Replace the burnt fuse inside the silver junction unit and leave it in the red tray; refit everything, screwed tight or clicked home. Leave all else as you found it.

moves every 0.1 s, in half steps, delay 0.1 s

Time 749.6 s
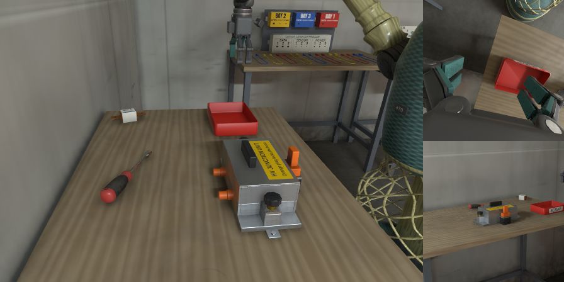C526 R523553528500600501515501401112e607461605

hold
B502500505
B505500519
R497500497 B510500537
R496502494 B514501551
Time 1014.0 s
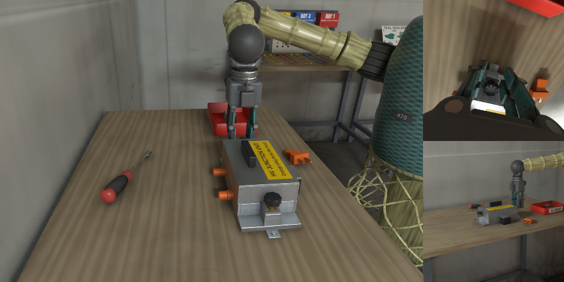C526 R519582429501600501599499514035e526517548

R503498548
R487496550
R480494517
R486498471e494504473
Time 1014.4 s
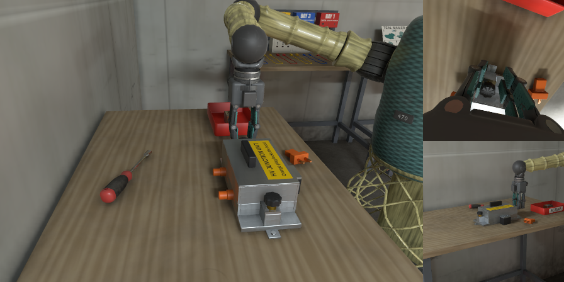C526 R519583433500600499599500513035e527516553

R502502450503500500507e492504452
R506498460
R509494478496498502500
R506494503496472502500
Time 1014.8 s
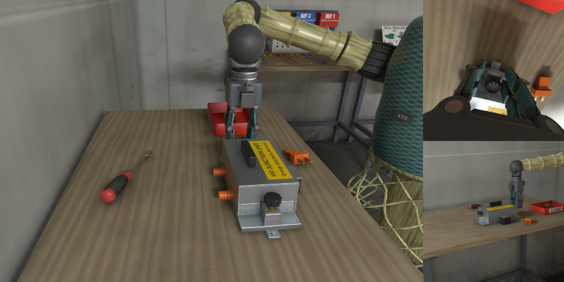C526 R518582427501600501599499514042e526516547

R498494509497448500500e498510509
R494500500500460500500e496514502
R498502496500486500477
R503500500500498500500
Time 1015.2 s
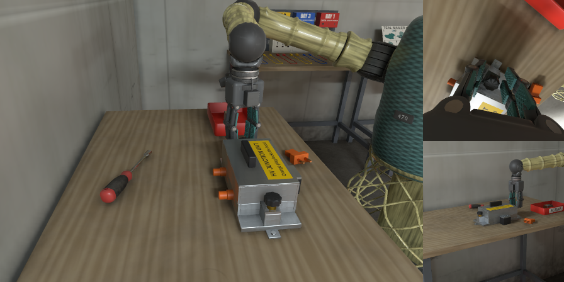C526 R518582427500600500592500539042e526518548

hold
hold
hold
hold
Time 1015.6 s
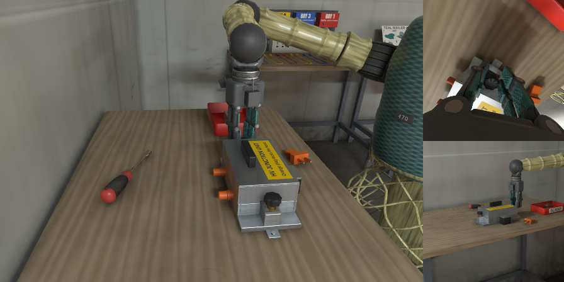C526 R519582427500600500592500540030e526518548

R501500501500534500500
R506500503500560500500e504484501
R503500503500548500500
R501500501500522500500
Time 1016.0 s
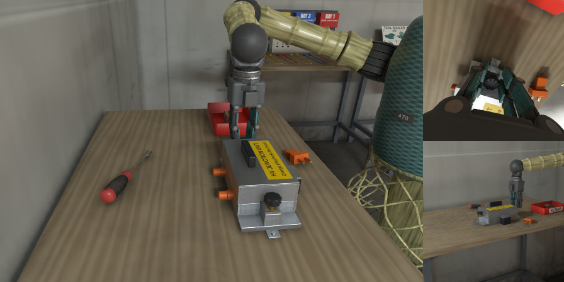C526 R519582427500600500599500517030e526516549

hold
hold
R503500500501538501500e503492497
R507500501503564500500
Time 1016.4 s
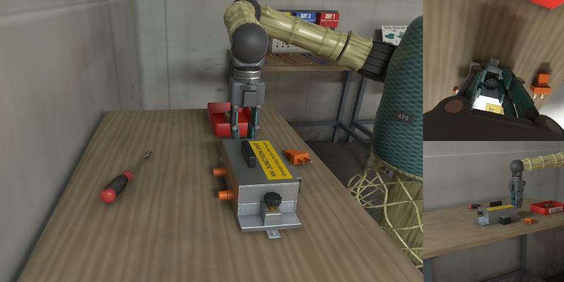C526 R520582428500600500599500510030e526516549

R504500501501548499500
R500500500500520500500
hold
hold
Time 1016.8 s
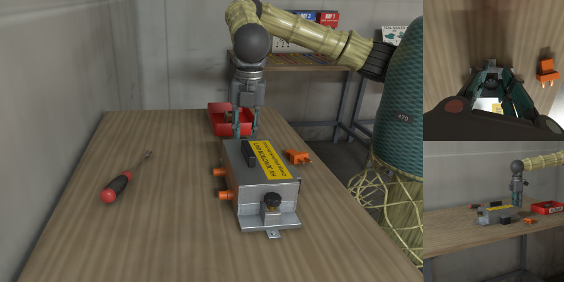C526 R521582428500600500599500484028e527514548

R500500500500500500500
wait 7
R500500500500500500512
hold
hold
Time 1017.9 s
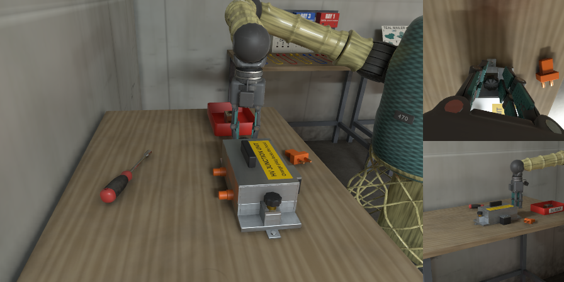C526 R521582428500600500599500484040e527513549

hold
hold
R501482499500504500500
R501458499500508500510
R509448502501522490500e507482504
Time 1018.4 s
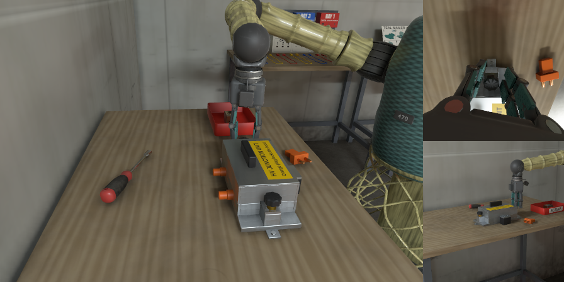C526 R521581428500600500599500483040e527513549

R520458510503542479500e503494508
R528478514503556470500e501504517
R529490515503560467500e501508523
R530498514504562469500e501510528
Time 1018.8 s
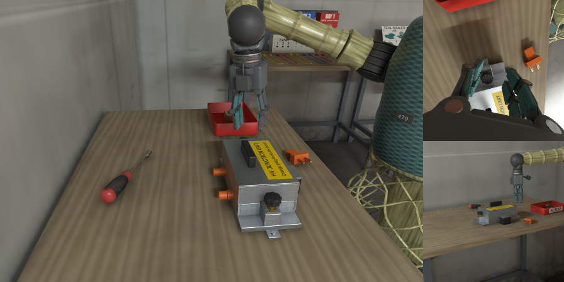C526 R524572430513599499589488457050e529510551

R530500514504562469500e502514537
R530500514503562467500e504514541
R529498515503560467500e505518548
R530498514503560467500e507518552
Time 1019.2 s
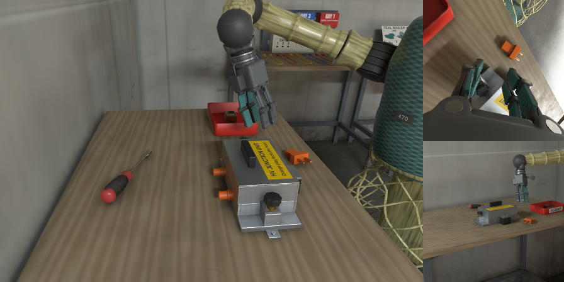C526 R531572433534594491555472421050e529513558

R529500513503562467500e510518558
R528500514503562467500e513518563
R528498514503560467500
R529498513503560467500
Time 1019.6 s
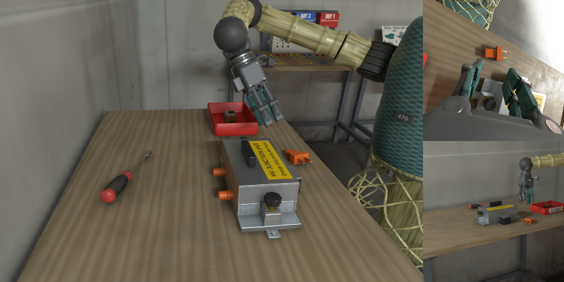C526 R537572436547584473507467406050e531516570

R529498513503562467500
R529498513501562469500e528516574
R528500514501562469500e531516573
R525506514503560467500e532510569
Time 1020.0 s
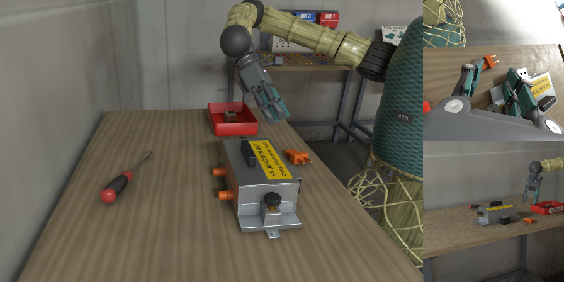C526 R543571439549573452456473414050e537518585

R526510513503560467500e533506562
R527528511503560470500e533504556
R526550513503558470500
R520558510502542477500
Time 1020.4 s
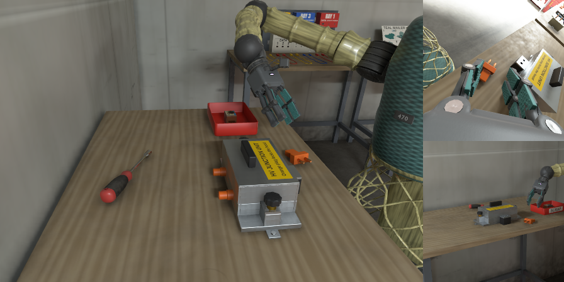C526 R549574441538564433418490443050e544520598

R510552507502522489500
R501536501501508496500
R503520500500502500500
R501510499
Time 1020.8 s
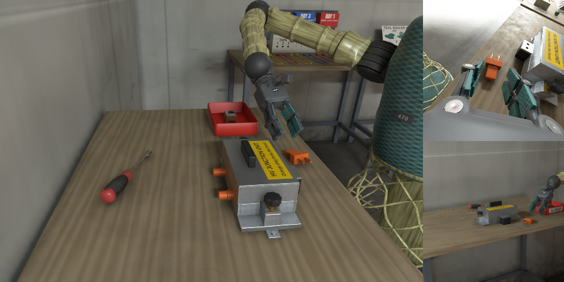C526 R551585443531561427408500462050e546520602

hold
R500500500
hold
hold
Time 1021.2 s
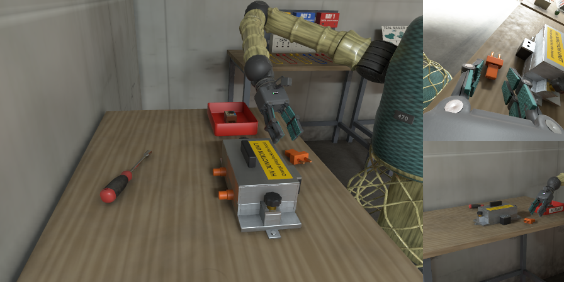C526 R551586443530561427408500462050e546520602

hold
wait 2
R507514480500502500496e486500479
R516528461
R519534455
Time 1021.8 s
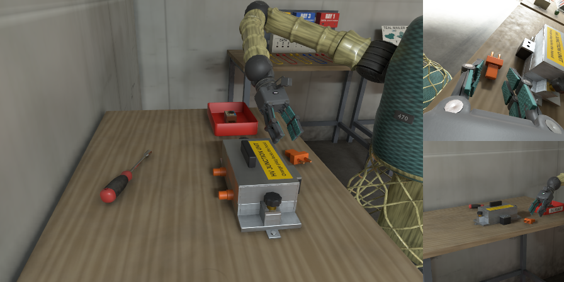C526 R552587442530561426407500462048e545520600

R515528465
R509514481500500500500
hold
hold
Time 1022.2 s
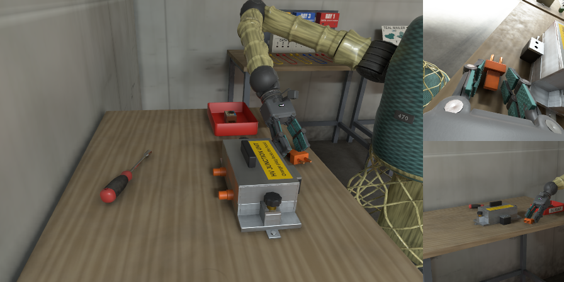C526 R555593435530561427407500462046e540518591

R500500500500500500470
hold
hold
hold
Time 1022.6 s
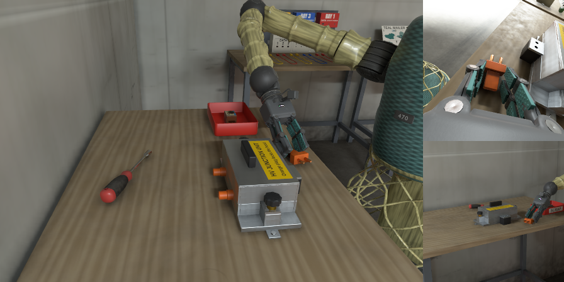C526 R555593435530561427407500462031e540518591

hold
hold
R501474499
R501446496502498504500e511474502
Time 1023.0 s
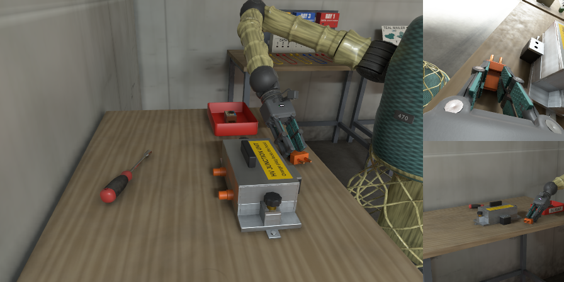C526 R555593435530561427407500462027e540518591

R501418487508490515500e513440485
R499408477515484525500e515410460
R497418465523476537500e515386430
R496438459529470548500e518378403
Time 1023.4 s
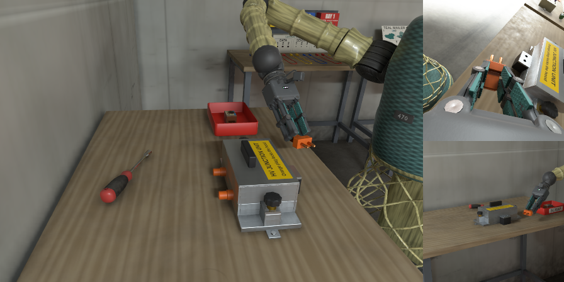C526 R555578432528568432410493456027e542506588

R496456456531468552500e523378388
R495470455531468555500e531384382
R493480456531468555500e536394379
R493488456531468555500
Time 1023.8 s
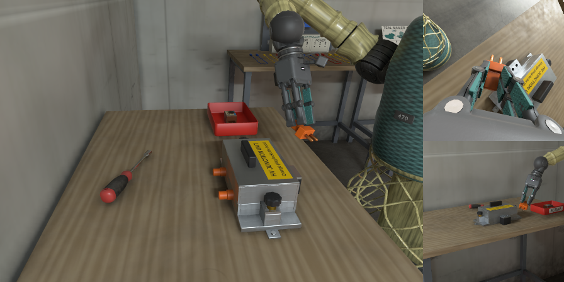C526 R553568424512588454429475434027e547481566

R493492456533468554500
R493496456533468554500e557418374
R493498456531466555500e561430375
R493500456531466555500e570436375
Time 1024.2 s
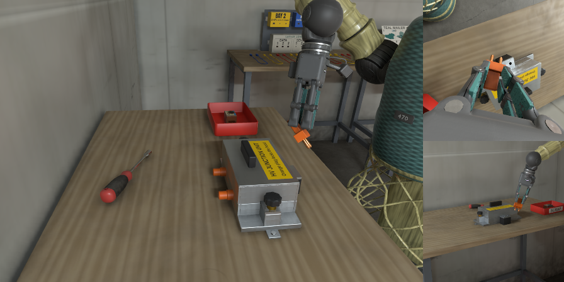C526 R552566415483596476459471413027e557462539

R495500455531466555500e576442374
R495500455531468555500e583450375
R495504455530468554500e584462377
R495508458530470551500e579474383
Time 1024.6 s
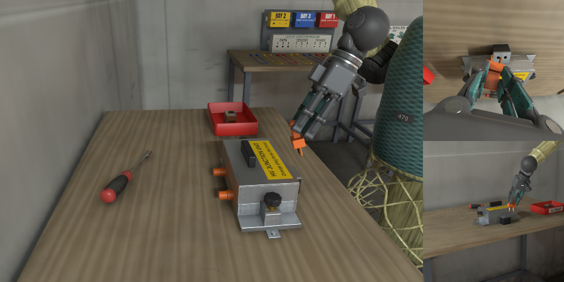C526 R550566406451586489493483402027e573450513

R496522469522478536500e553490408
R498532485510488519500
R498528496503494508500
R500514497502496504500
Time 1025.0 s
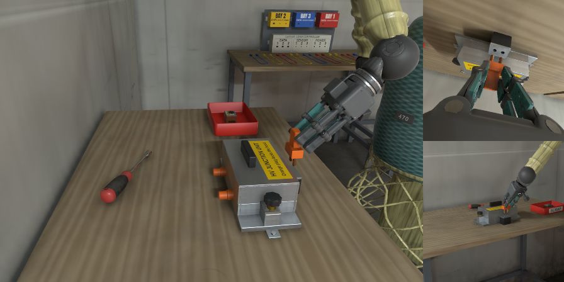C526 R549570399431572491511499401027e585447494

hold
R500502500
hold
hold
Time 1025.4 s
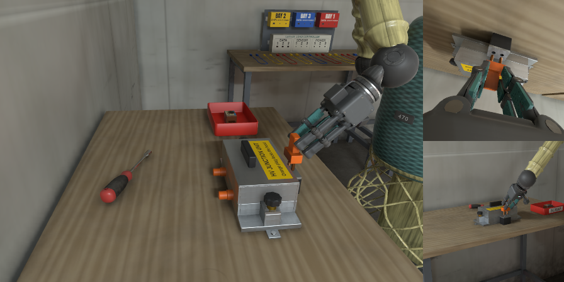C526 R549572399430571491513500401027e585448491

hold
hold
hold
R504508498
R506516497
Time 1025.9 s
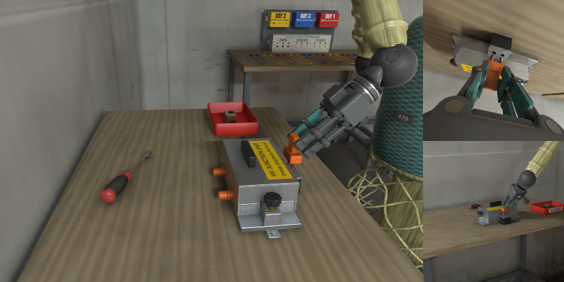C526 R549572399430571491513499401027e585448491

R503518497
R500514500
R501508501
R501502501501500499500
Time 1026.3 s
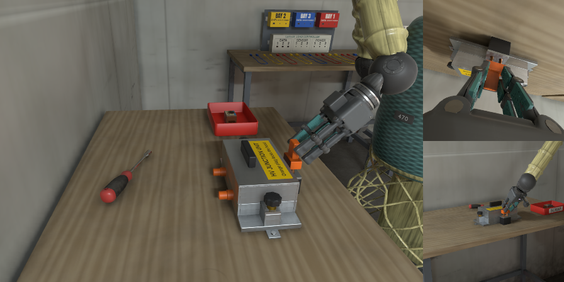C526 R549575398429570491513500401027e585449489

hold
hold
R501514499
R501526499e489514485
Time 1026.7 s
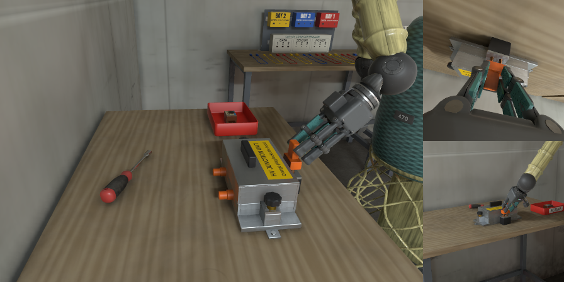C526 R549576398430570491513500401027e585449488

R501532499e486516482
R501528501
R501522501
hold
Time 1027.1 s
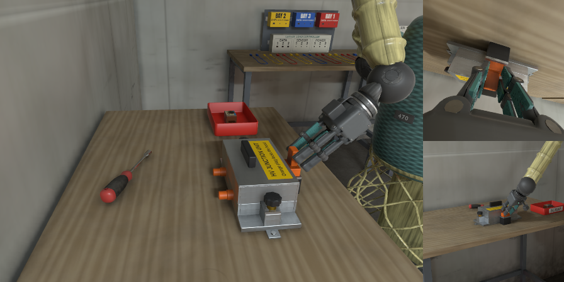C526 R549580398429570491513500401027e584451485

hold
R501508501
R501498501
R501494501
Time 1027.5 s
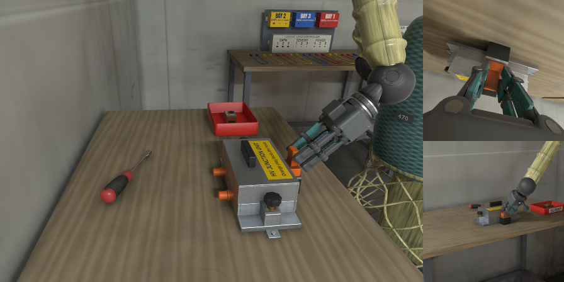C526 R549580398429570491513500401027e584451485

R501492501
R501490501
hold
hold
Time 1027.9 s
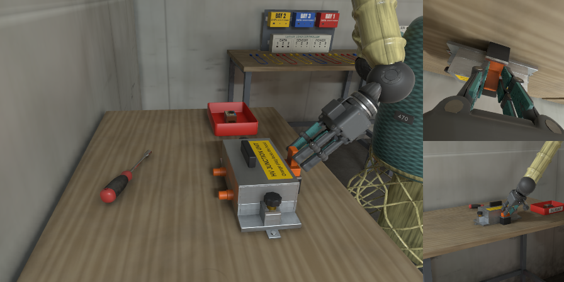C526 R549580398430570491513500401027e584451486

R501496501
R500500500500500500515
hold
hold
hold
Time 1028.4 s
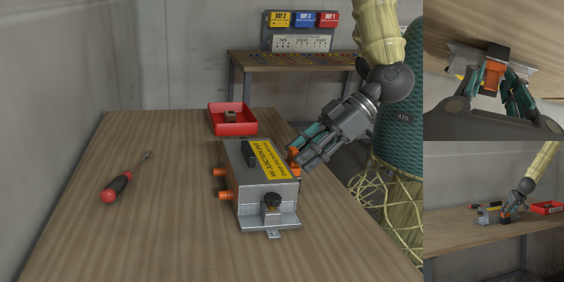C526 R549580398430570491513500401042e584451485

R503498500
R517484502
R533468503500500500540e515482519
R548450506500500500540e526474528
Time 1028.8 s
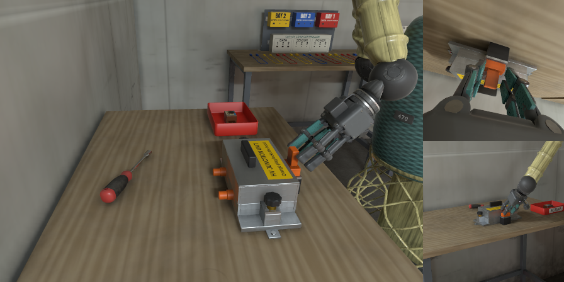C526 R551577398430571491513500401042e585450486

R558440507500500500540e536466532
R563436508500500500540e541464535
R563438508500500500534e540466533
R550450507e531476528
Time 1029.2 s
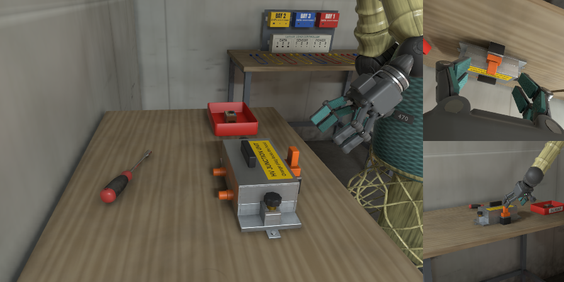C526 R564565400430570491513500401097e592443493

R534464504
R517482502
R506496500
hold
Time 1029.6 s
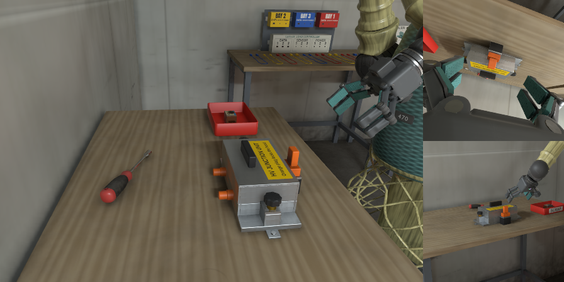C526 R570558401430570491513500401112e598439497

hold
hold
hold
hold
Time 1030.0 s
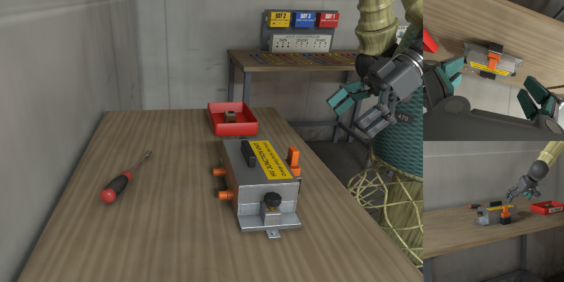C526 R570558401430570491513500401112e598439497

hold
hold
hold
hold
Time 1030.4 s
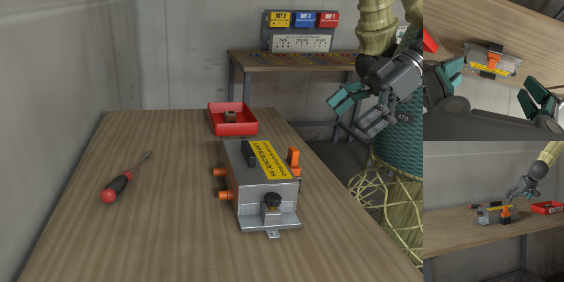C526 R570559401430570491513500401112e598439497

done
